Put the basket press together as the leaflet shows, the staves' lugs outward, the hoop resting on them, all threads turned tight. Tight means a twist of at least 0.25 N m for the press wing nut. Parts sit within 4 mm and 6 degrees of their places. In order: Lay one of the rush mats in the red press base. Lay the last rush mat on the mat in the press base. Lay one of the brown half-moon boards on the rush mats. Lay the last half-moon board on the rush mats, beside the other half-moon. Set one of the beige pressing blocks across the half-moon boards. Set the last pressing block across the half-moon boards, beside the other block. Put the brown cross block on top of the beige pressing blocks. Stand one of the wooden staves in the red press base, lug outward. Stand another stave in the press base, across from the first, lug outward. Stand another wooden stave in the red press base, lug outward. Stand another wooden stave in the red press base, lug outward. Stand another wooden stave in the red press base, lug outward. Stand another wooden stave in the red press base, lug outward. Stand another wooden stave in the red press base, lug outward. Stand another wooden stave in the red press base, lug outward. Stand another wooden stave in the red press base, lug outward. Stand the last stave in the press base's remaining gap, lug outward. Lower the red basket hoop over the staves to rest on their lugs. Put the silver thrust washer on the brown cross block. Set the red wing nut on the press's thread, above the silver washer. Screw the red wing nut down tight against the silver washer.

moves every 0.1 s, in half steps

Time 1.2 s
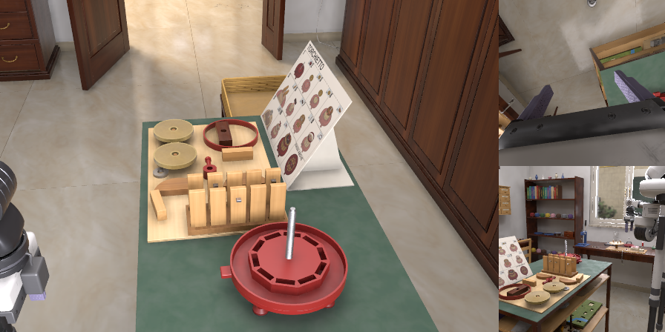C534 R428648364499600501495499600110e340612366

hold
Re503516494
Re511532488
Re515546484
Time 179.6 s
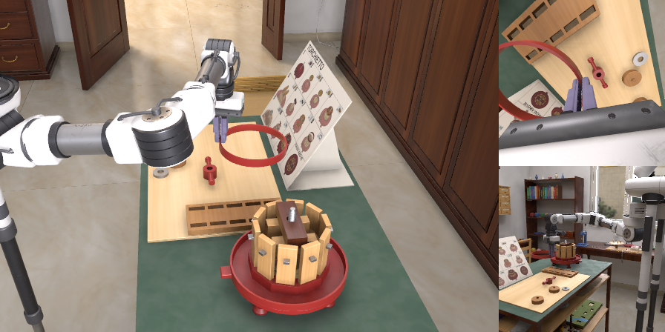C534 R486675531500600500401500516004e466621445

R525462393497500497500e467482412
R525462393e464486418
R525464393e460488420
R525464393e456490421
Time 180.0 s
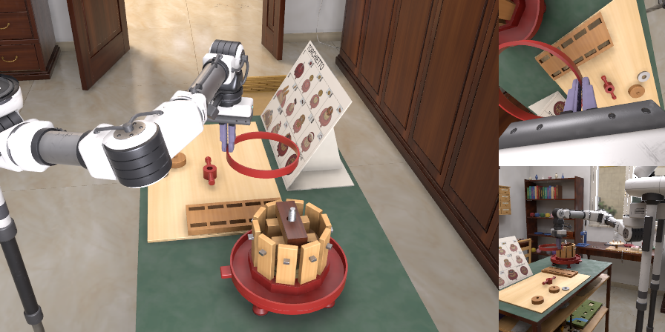C534 R492668509500600500401500516004e458618427

R524464394500500497500e455490428
R525462396e453488435
R525462393e452490440
R525462393e452492445
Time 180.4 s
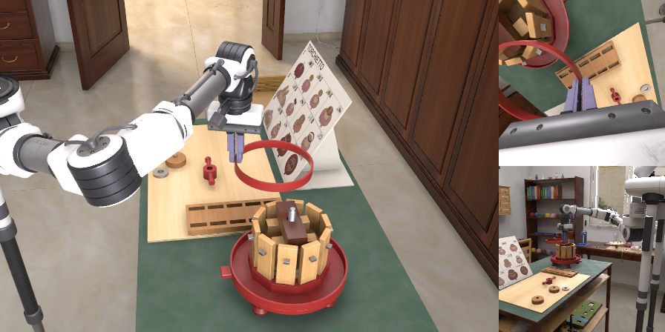C534 R497660487500600500401500516004e448616413

R525464393e454490452
R527468394e456494457
R525482396497500497500e459502459
R523504401e462510462
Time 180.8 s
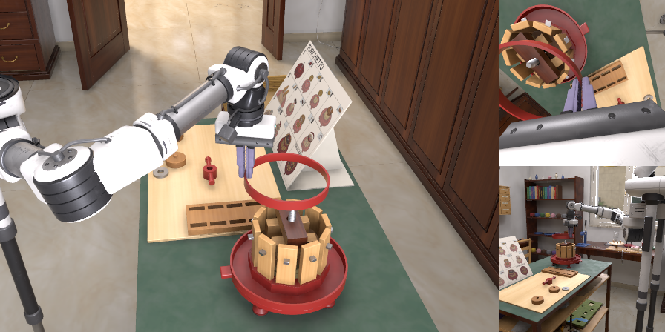C534 R502656465501600500401501516004e439616403

R517532429e473522470
R510552457e482528478
R504550484e492526488
R501536496e494518492
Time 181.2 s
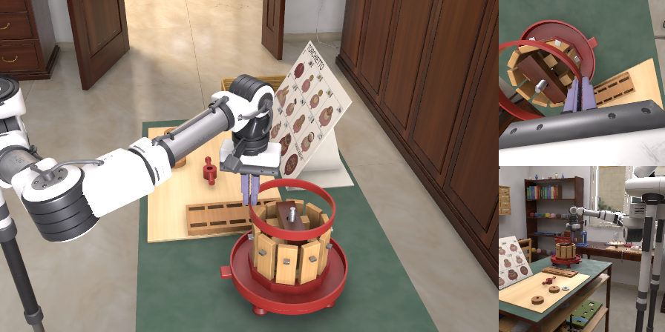C534 R504665456500600500401500516005e435621399

R500518500
R500506500
hold
hold
R503500500502500504500
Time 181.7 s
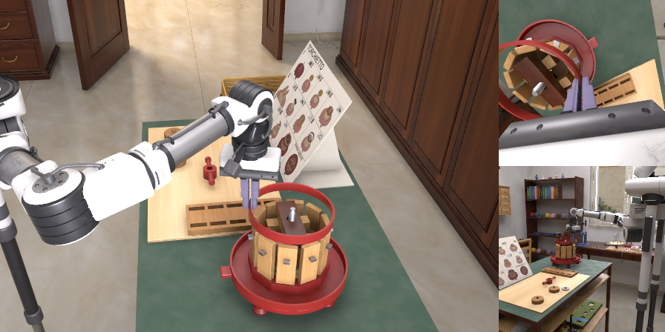C534 R504667456500600499401501516005e435622398

R506504497503500508500
R506512497502500507500
R501516499
R500516500
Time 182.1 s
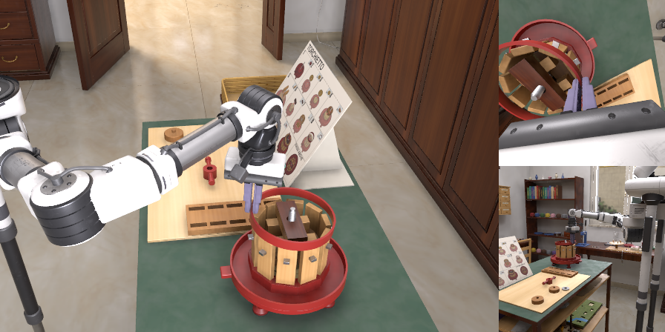C534 R505669456495600501401495516005e437624400

R500516500
R500516500
R500514500
R500508500
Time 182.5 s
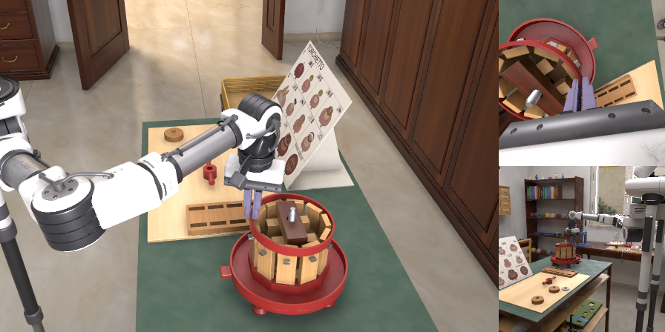C534 R505673456495600501401495516005e437626399

hold
hold
hold
R500498500500500500510
R500498500500500500504
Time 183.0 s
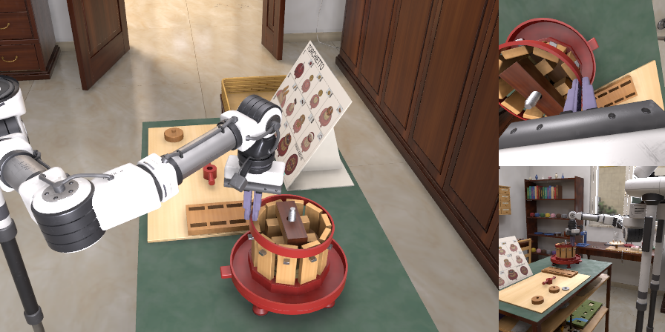C534 R505674456495600501401495516005e437627399

R500488500
R500466500e500478503
R491456516e497468503
R472468545500498497500
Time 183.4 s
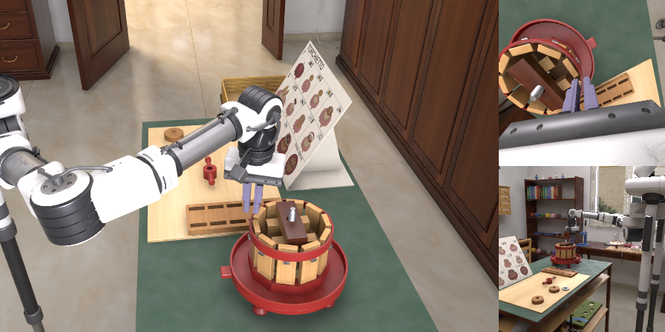C534 R504668457495600501401495516007e437623400

R453496571500496500540
R445518583500496500540
R441534590500496500540e519508515
R441538590501496499540e524504522
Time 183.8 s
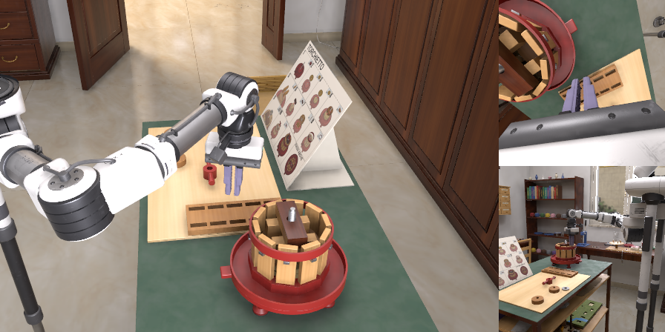C534 R493671473496600500401496513009e440623402

R441538590501496499540
R440540589500496500536
R440540592500496500500
R441538590e542510546
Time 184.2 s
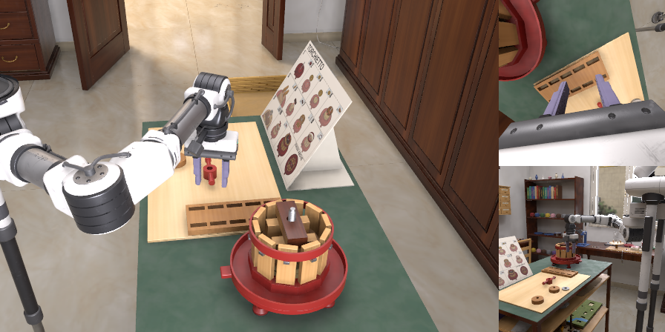C534 R481679492497600500401497510055e447626409

R440538589501496499500e540506548
R440538589e544508559
R441538590500496500500e547514565
R443538589500496500500e547518576
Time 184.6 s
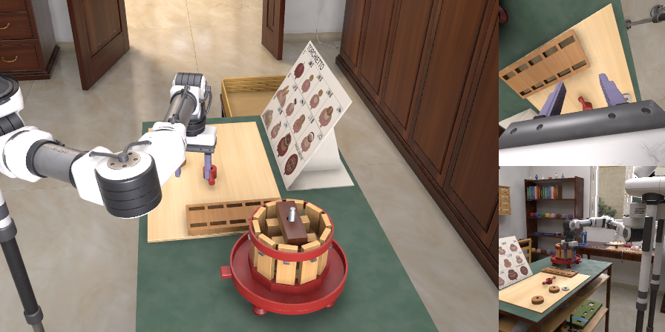C534 R469687511498600499400498508060e456628421

R441538590501496499500e544518582
R440538589501496499500e541514589
R441538587500496500500e537514596
R443538589500496500500e533518601
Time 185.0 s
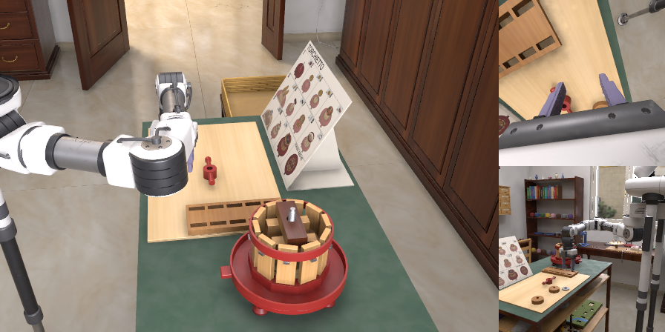C534 R456695530499600499400499505060e465631440

R443540589501496499500e527522601
R443542586501496499500e520524602
R452542573501496499500e513526586
R467536551e507520563
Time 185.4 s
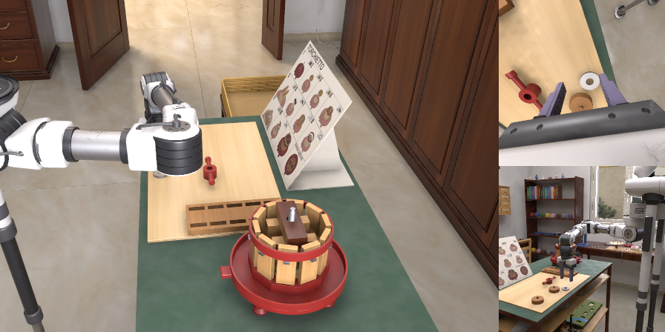C534 R445704547500600499400500502060e470636461

R481528529
R492512512
hold
hold
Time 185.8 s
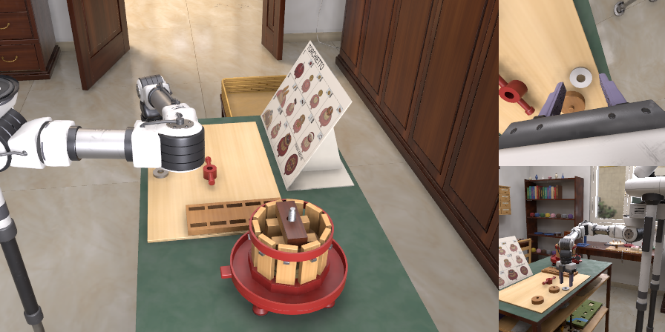C534 R442707551500600499400500502060e470638466

hold
R503514503
R504528504
R504532504
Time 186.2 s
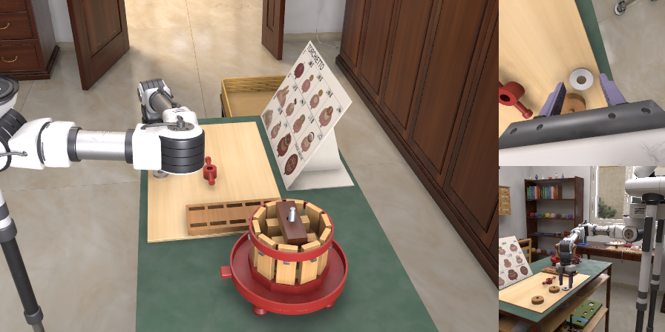C534 R443711552500600500400500502060e470639466

R501528501
R500516500
R500506500
hold
R500500500501500501460
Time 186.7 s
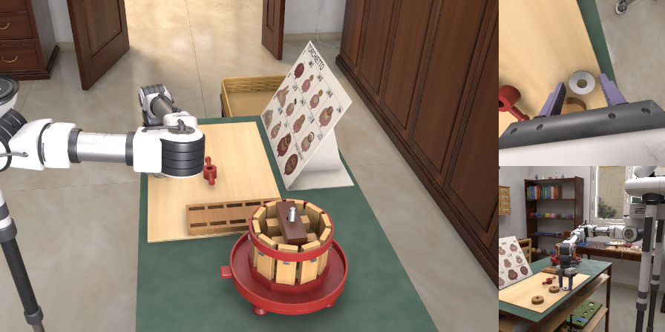C534 R443714552500600500400500502060e470641466

R500500500501500501460
R500500500500500500460
hold
R500500500500500500460
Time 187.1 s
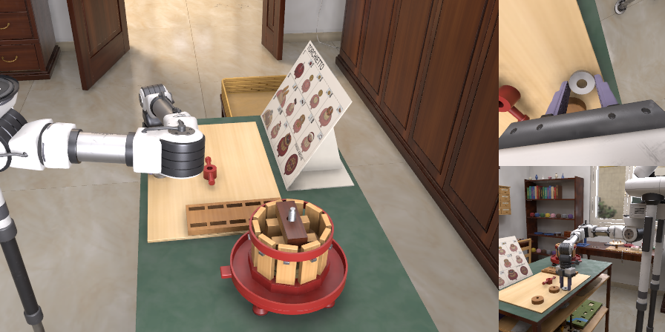C534 R443714552500600500400500502043e470642466

R500500500500500500490
R500500500500500500490
R500500500500500500490
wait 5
R507480493
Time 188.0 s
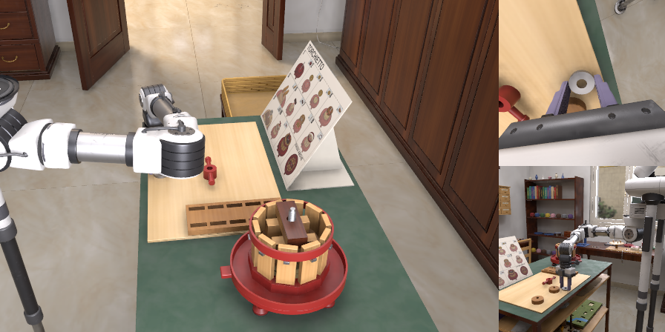C534 R443714552500600500400500502043e470642466

R516460482
R536450457e498464443
R555450434
R567450421
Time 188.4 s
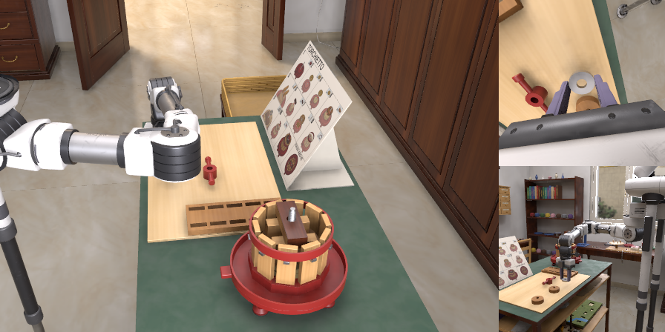C534 R452703542500600500400500502043e469636455

R567454418
R567454418e474474411
R567454418e470470418
R569454419e467474424
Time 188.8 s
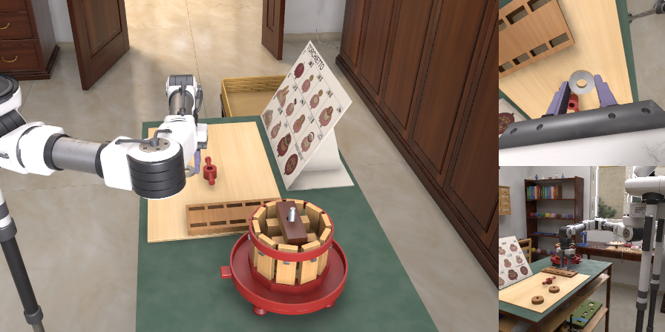C534 R466694524499600500400499502043e464630435

R569456419e464480426
R570454418e463478434
R567454418
R569454419
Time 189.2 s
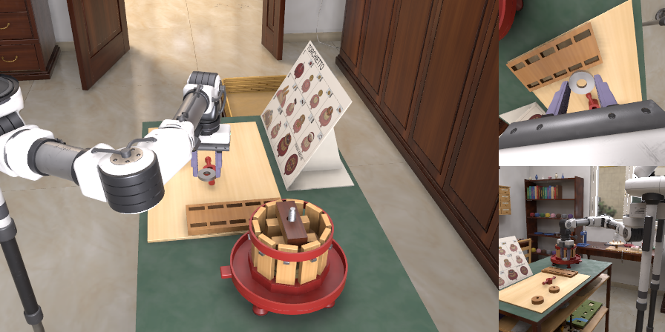C534 R480684507499600501400499502043e456626421

R569454419499500499500
R570454418e470478464
R567454418
R567454418
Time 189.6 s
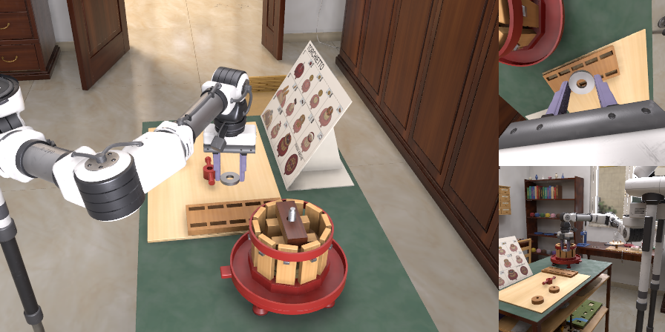C534 R495674490499600501400499502043e449623412

R570454418
R570454418e484482485
R567454418e488478492
R567454418499500499500e493476499
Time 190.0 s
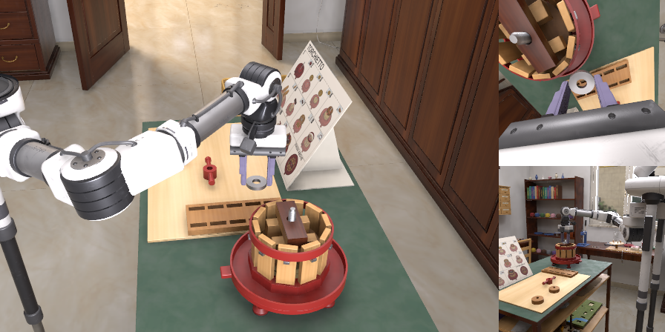C534 R509665473499600501400499502043e446620409

R569456416
R570460418
R567472421
R549500441
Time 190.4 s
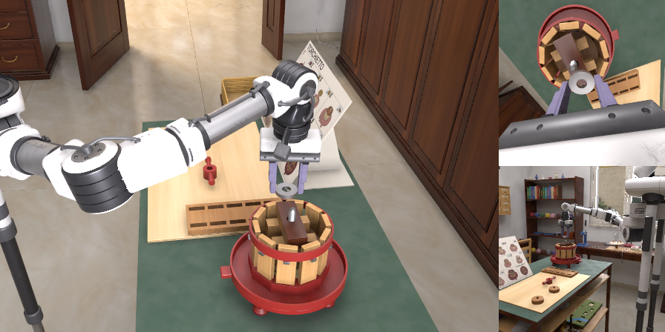C534 R523658456499600501400499502043e446618410

R528522466
R512522487e504504501
R504510496497500500500
R500500500
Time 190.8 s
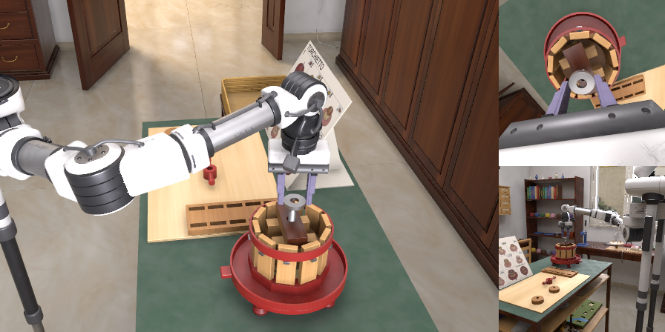C534 R525661453499600500400499502043e447619411

hold
hold
hold
R499510501
R497520503501500499500
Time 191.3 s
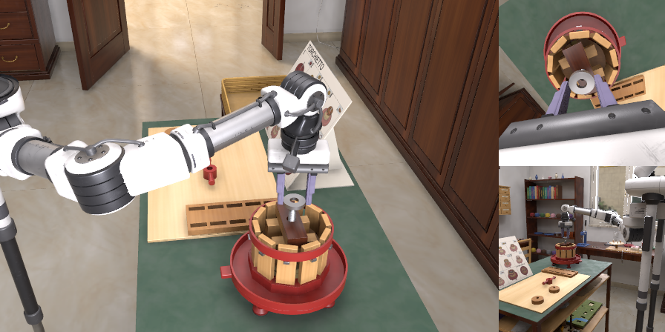C534 R525662453499600500400499502043e447619411

R497524503
R497520500
R499524499
R500528500
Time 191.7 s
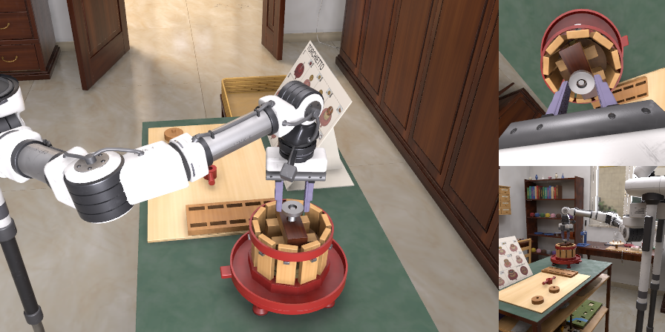C534 R525667454500600500400500502043e447622409

R500528500
R500520500
R500510500
hold
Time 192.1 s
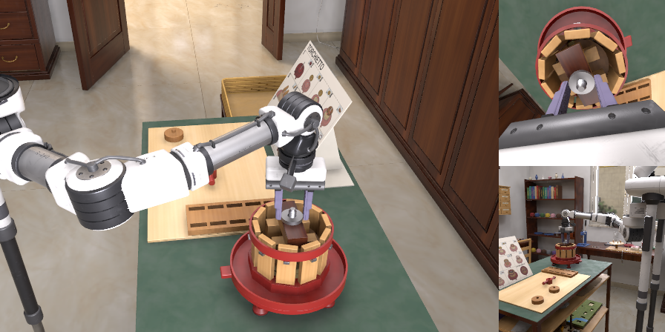C534 R525671454499600500400499502043e447625409

hold
R500502500500500500513
hold
hold
hold
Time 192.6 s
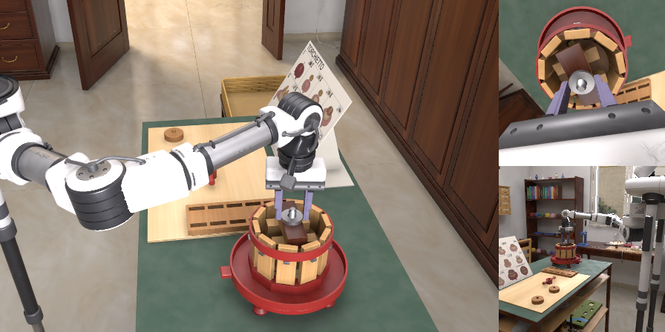C534 R525671454499600500400499502045e447625409

hold
hold
R500486500e499486501
R500466500e499476504
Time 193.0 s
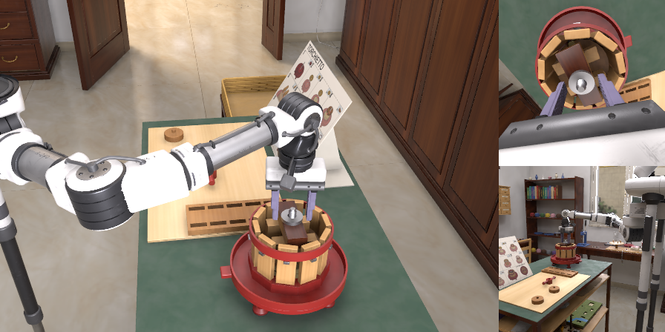C534 R525671454499600500400499502056e447624409

R493452513e499470507
R480450539500498500500
R470470565500496500497
R461504584500496500500
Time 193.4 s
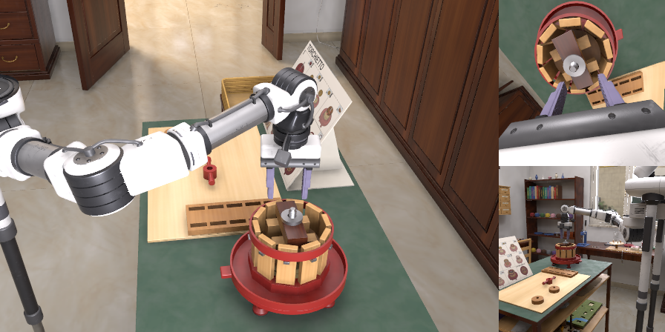C534 R521662461500600500400500500056e447619411

R456530592501496501500e513510512
R454540594501494501500e515508516
R454540591
R454540591500496500500
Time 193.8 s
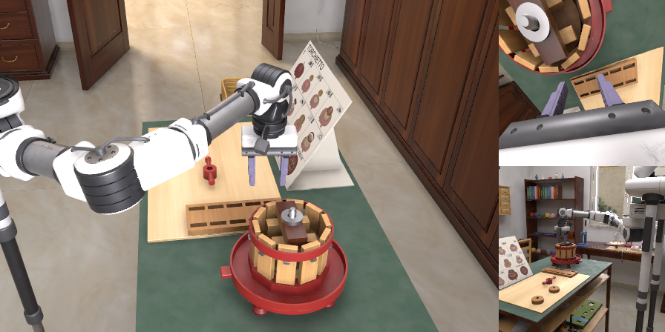C534 R512669480500600500400500497053e450621414

R456540592500496500500
R454540594501494501500e528512537
R453540593501494501500
R454540591
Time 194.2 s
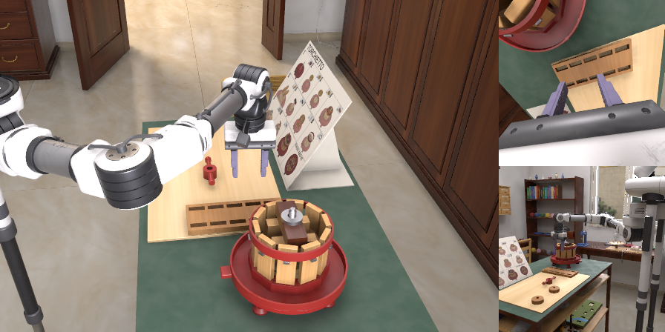C534 R502677499500600500400500493053e456624421

R454540591500496500500
R456540592500494500500e529512554
R456540592500494500500e529514560
R456538592501496501500e528516564
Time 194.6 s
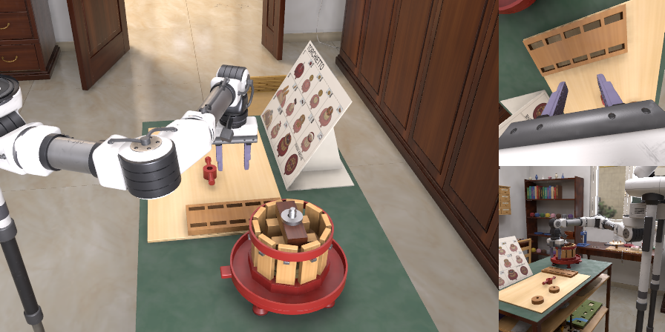C534 R493686519500600499400500490053e462628433

R453540593501496501500e527520568
R454540591500494500500e524520571
R456542590e522520577
R457542588501496499500e517522576
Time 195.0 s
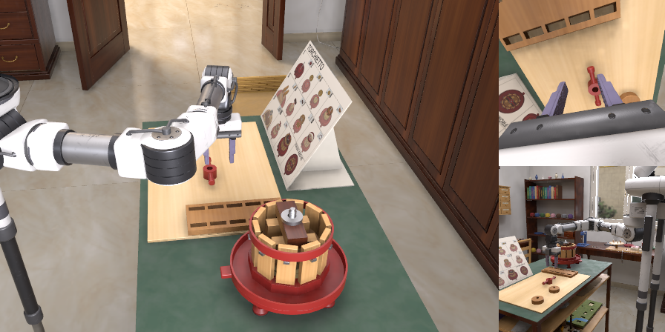C534 R483694538500600499401499487053e468632449

R464542575501496499500e513522569
R474536552e508522548
R486528527501498501500e504516525
R495514512
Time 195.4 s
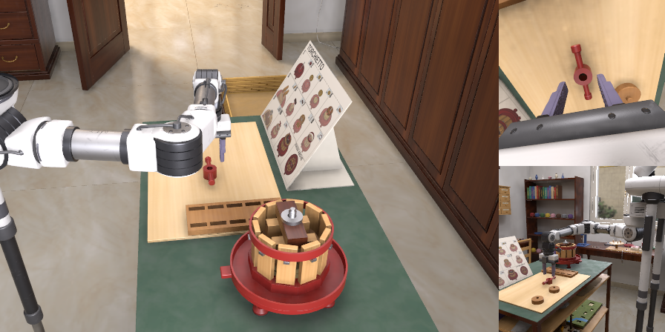C534 R478701549500600499401500485053e470636459

R500502503
hold
hold
R500514500
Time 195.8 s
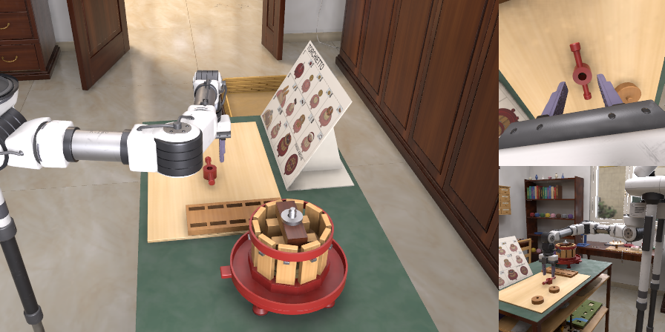C534 R477702550500600500401500485053e470636460

R499528499
R499536499
R499534499
R500532500
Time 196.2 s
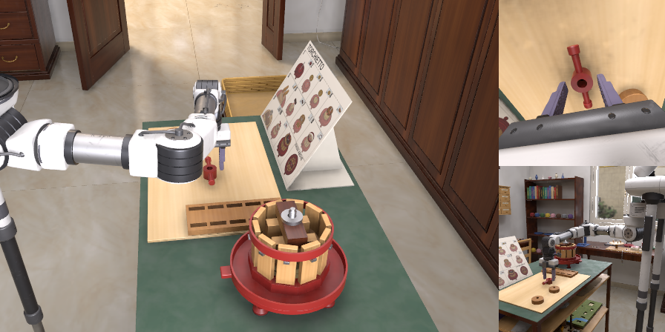C534 R477710550500600500401500485053e470640460

R499528501
R499518499
hold
R500500500
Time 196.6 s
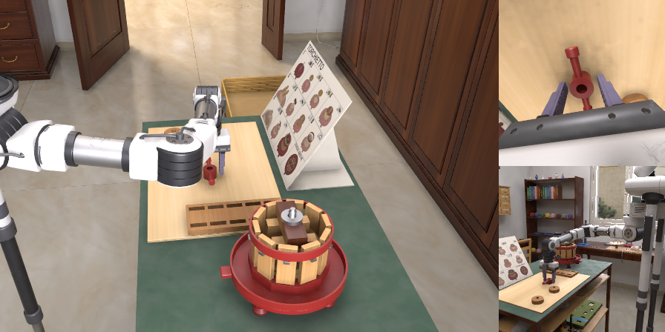C534 R477713550500600500401500485053e469642460

R500500500500500500460
R500500500500500500460
R500500500500500500460
hold
R500500500500500500460
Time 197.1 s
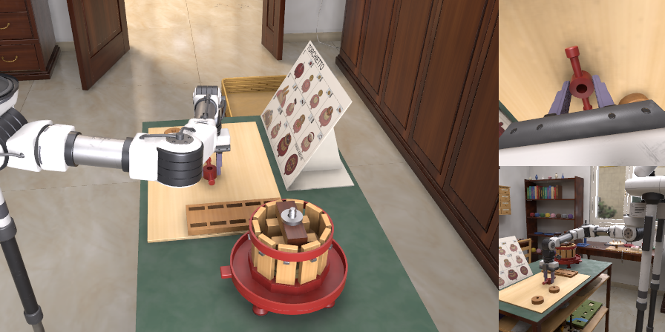C534 R477713550500600500401500485038e469642460

R500500500500500500490
R500500500500500500490
R500500500500500500490
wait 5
R500476500e501478501
R503454494500498500500
R517436470500492500500
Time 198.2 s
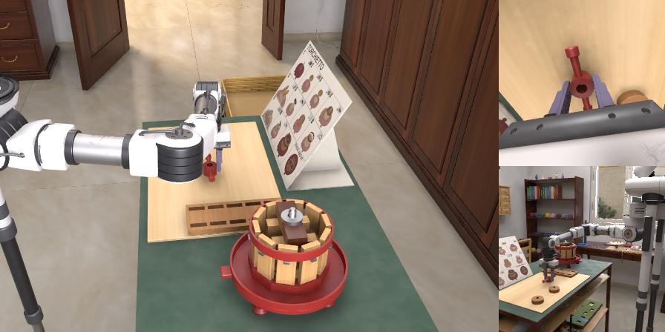C534 R477708549500600500401500484038e470639459

R530432441500484500500
R541436420500478500500
R542444413500476500500e481468420
R544450410500476500500e479472426
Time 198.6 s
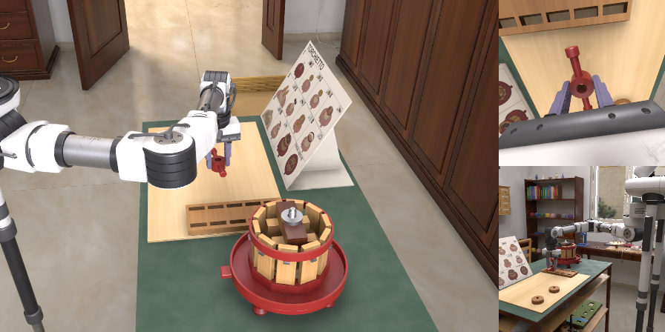C534 R485696534500600500404500470038e467633445

R544450410499476499500e476476429
R546450409499476499500e473480432
R546450409500476500500e470478435
R546450409500476500500e471478443
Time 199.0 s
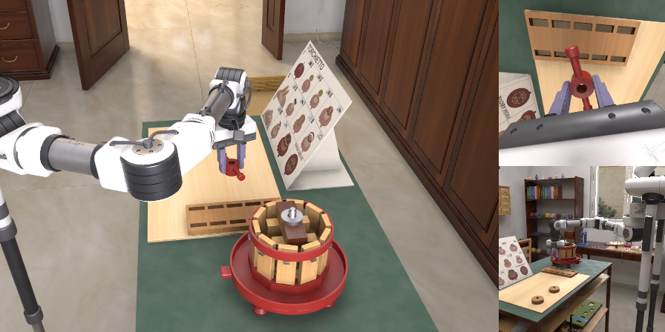C534 R494685515500600500411500454038e461628430

R544450410499476499500e471478449
R544450410499476499500e470482450
R544450408499476501500e471482457
R546450409500476500500e471484460
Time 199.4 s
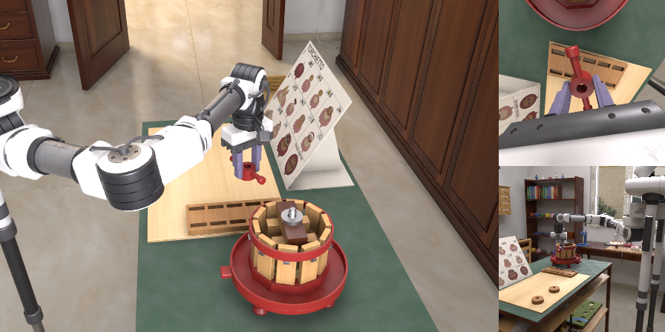C534 R504675496499600500421500439038e455624420

R546452409499476499500e475486466
R544450410499476499500e478480474
R544450410500476500500e479482478
R546450409500476500500e482480484
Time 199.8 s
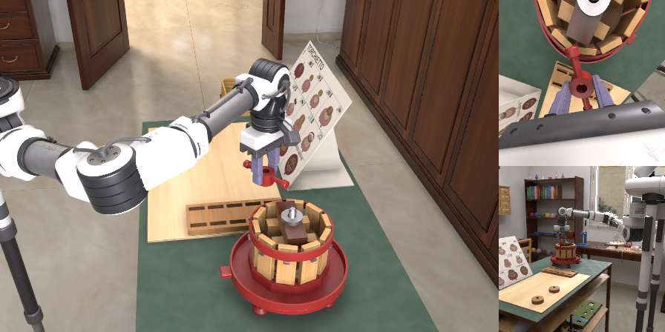C534 R513665478499600501433500426038e450621414

R546452409499476499500
R546458409499474499500
R543470412499476499500
R531498434497482500500
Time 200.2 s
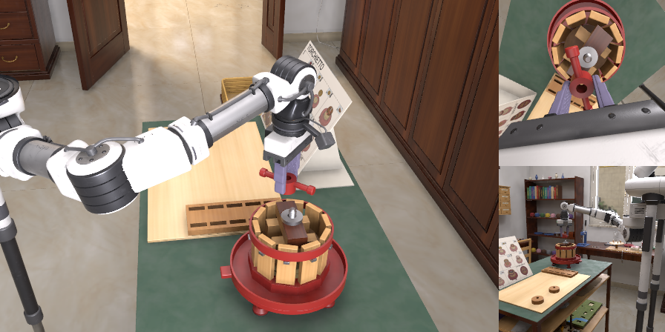C534 R522657459499600501447500415038e448619412

R517520464497490500500e497506494
R507520487e500506497
Re499500499
R500500500
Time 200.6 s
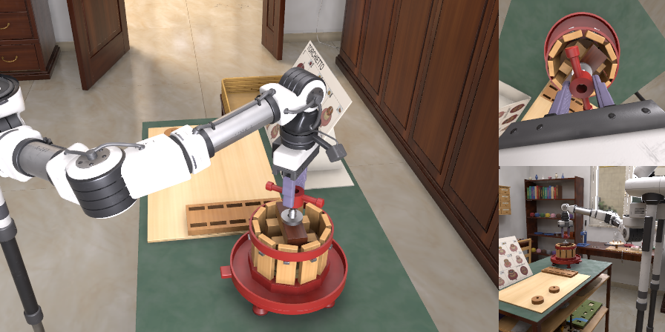C534 R525660454499600500451499413038e447620411

hold
hold
R499506501501500499500
R497514500
